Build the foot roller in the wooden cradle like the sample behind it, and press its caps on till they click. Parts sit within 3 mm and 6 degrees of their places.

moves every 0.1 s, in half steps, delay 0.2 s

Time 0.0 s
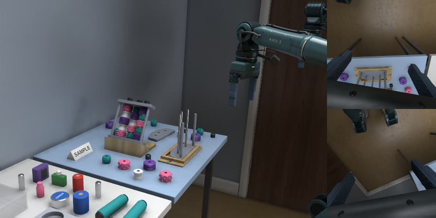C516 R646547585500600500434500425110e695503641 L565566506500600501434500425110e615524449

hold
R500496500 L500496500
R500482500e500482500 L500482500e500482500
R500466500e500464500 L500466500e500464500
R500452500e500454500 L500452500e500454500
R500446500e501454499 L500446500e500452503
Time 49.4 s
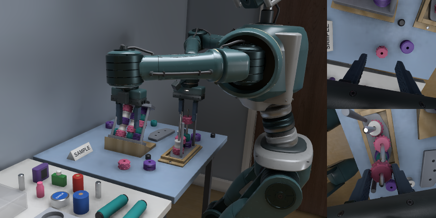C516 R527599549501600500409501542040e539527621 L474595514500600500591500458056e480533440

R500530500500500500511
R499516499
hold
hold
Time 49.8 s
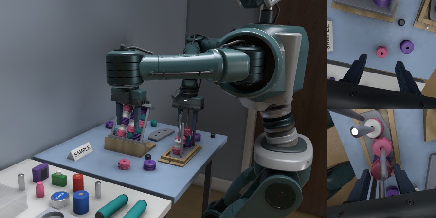C516 R527608549501600500409501542049e538533621 L474595514500600500591500458056e480533440

hold
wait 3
R501466501 L507512498
R500430503 L514524493
R498408509e513438512 L521534492501502499500
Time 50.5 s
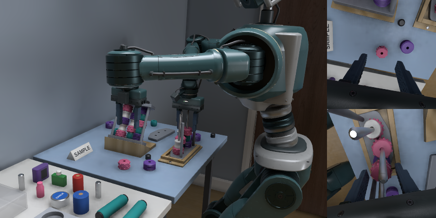C516 R527607549501600500409501542051e538534620 L474595514500600500591500458056e480533440

R497408521500500500497 L526536491
R502440555 L528538493
R507484583500500500497 L531538492e502510494
R504528595 L531538492
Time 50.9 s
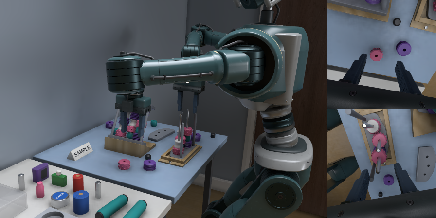C516 R527588554500600500409500542048e545521627 L479603512500600501591500458056e481537438

R500556591 L531536492
R495572584 L531536492
R491580577 L531534492
R487586569e542532519 L532534491e501508499
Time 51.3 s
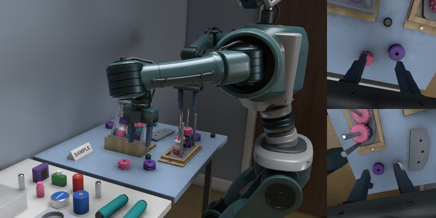C516 R528595571500600499409500542045e559525637 L485610511500600501591500458056e482539437

R484588558 L532534488e505520494
R486576541 L526526491e505520494
R487560523 L521520492501502499500
R492534509 L510510495
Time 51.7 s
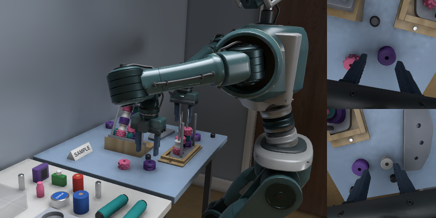C516 R525615586501600500409501542045e569535641 L492618508500600500591500458056e483544436

L503504497
R500500500
hold
R500502500500502500500 L500504500
R500520500 L499520499
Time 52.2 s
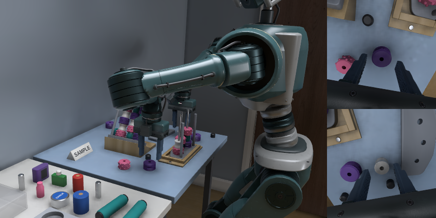C516 R524620587500600500409500542045e568537641 L494619508500600501590500457056e483545436

R501538501 L498536496
R501536501 L500536497
R500524500 L500524500
L500512500
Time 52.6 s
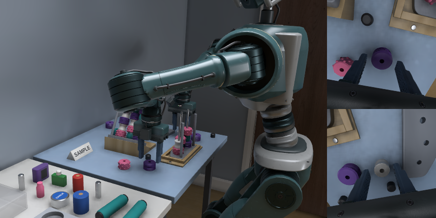C516 R524625588500600500410500543045e567539640 L493624507500600501590500457056e484547436

R500504500 L500504500
hold
R500500500500500500470 L500498500500500500471
L500500500
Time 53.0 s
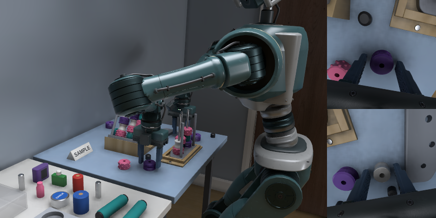C516 R524627587500600500410500543045e567540640 L494627507500600501590500457056e484548436

hold
hold
hold
hold
